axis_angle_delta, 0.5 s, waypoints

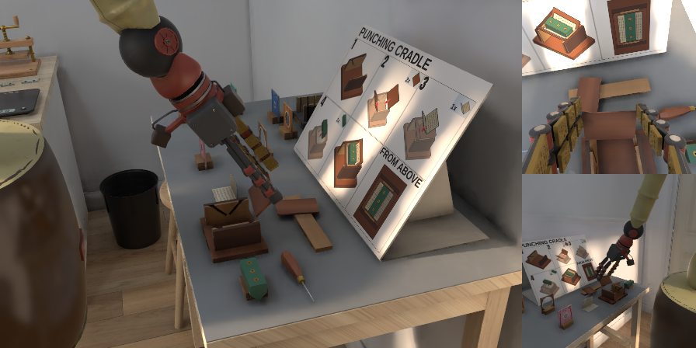R 505 -60 104, 55 2 -83, -11 -99 -9, 72. Camera 298 -777 509, 23 85 -47, 96 -29 -4

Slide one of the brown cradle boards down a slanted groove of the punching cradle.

position: -0.9 -0.2 -1.0; rotation: -0.72 0.38 -0.57 0.6; gripper: 6.5
